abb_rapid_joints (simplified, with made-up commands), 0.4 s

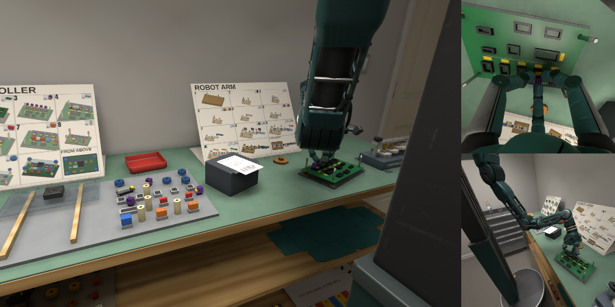R joints 40 21 88 -33 -85 -126, 387 -336 50, 0 0 -100, 13 99 0, 12, tips 0 -14 151, 13 8 153, -12 7 151. Torso joints 755. Base. Camera -167 290 365, 83 -43 -36, -45 -89 3
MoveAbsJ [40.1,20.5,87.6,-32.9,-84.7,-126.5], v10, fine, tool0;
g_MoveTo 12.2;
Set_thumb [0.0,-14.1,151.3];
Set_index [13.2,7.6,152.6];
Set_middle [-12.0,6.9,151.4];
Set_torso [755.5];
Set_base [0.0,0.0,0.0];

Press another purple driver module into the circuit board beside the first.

MoveAbsJ [40.1,20.9,88.1,-32.9,-85.4,-126.9], v20, fine, tool0;
g_MoveTo 0.0;
Set_thumb [1.0,-7.9,148.3];
Set_index [1.2,0.6,146.4];
Set_middle [-2.9,1.9,146.9];
Set_base [0.1,0.0,0.0];
